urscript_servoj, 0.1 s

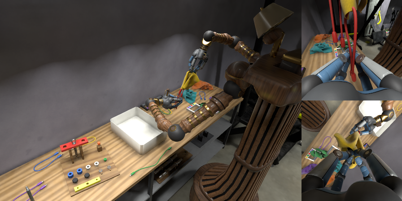R joints 17 100 -71 113 101 -87 91, 505 149 506, 6 28 -96, 99 13 10, 7, tips 0 -4 177, 12 7 179, 2 23 172, -12 9 178. L joints 82 56 -97 97 139 -84 44, 521 238 249, -20 -97 -12, -71 6 70, 0, tips 0 6 182, 9 -2 183, -2 -9 182, -11 0 182. Torso joints 398. Base. Camera -479 1331 1170, 66 -52 -54, -59 -81 5
servoj([0.3020, 1.7535, -1.2310, 1.9743, 1.7643, -1.5272, 1.5849]) # right
rq_move(245) # right
set_thumb([0.000, -0.004, 0.177]) # right
set_index([0.012, 0.007, 0.179]) # right
set_middle([0.002, 0.023, 0.172]) # right
set_ring([-0.012, 0.009, 0.178]) # right
servoj([1.4353, 0.9803, -1.6902, 1.6943, 2.4183, -1.4670, 0.7593]) # left
rq_move(255) # left
set_thumb([0.000, 0.006, 0.182]) # left
set_index([0.009, -0.002, 0.183]) # left
set_middle([-0.002, -0.009, 0.182]) # left
set_ring([-0.011, 0.000, 0.182]) # left
set_torso([0.398])
set_base([0.000, 0.000, 0.0000])

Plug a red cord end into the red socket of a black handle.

servoj([0.4125, 1.6767, -1.1997, 2.0959, 1.7149, -1.4619, 1.5876]) # right
rq_move(254) # right
set_thumb([0.000, 0.023, 0.155]) # right
set_index([-0.031, 0.000, 0.142]) # right
set_middle([0.000, -0.003, 0.156]) # right
set_ring([0.032, 0.000, 0.142]) # right
servoj([1.4337, 0.9805, -1.6893, 1.6940, 2.4189, -1.4669, 0.7602]) # left
set_thumb([0.000, -0.034, 0.154]) # left
set_index([-0.046, 0.000, 0.138]) # left
set_middle([0.000, 0.042, 0.139]) # left
set_ring([0.039, 0.000, 0.138]) # left
set_base([0.000, 0.000, -0.0001])
